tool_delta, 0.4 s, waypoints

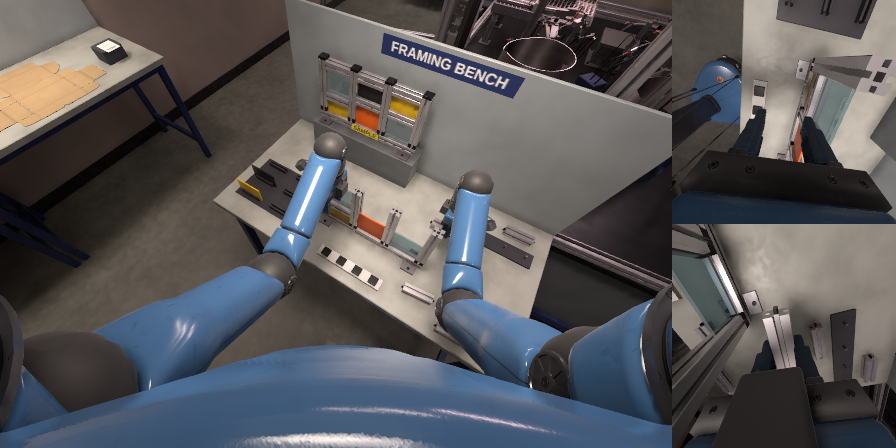R 354 767 425, 3 100 -2, 61 0 79, 29. L -14 693 477, 0 100 0, 55 0 84, 50. Base. Camera 909, 0 86 50, 100 0 0

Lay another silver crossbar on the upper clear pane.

R632478441500499495490 L482440621501500500500 B500500500
